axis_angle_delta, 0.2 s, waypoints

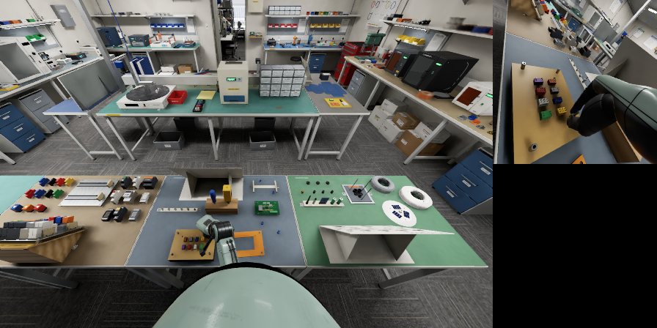R 457 207 69, 3 5 -100, 69 72 5, 0, tips 20 44 148, 21 70 150, 9 54 76, -14 52 67. Base. Head 0 45. Camera 111 0 933, 71 0 -71, 0 -100 0

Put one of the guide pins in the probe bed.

position: -0.1 0.0 -0.2; rotation: 0.67 -0.64 0.37 0.8; thumb: 0.1 0.8 -0.2; index: 0.1 -0.9 -0.3; middle: 0.0 0.0 0.0; ring: 0.0 0.0 0.0
base: 0.0 0.0 0.0
head: 0.0 0.1
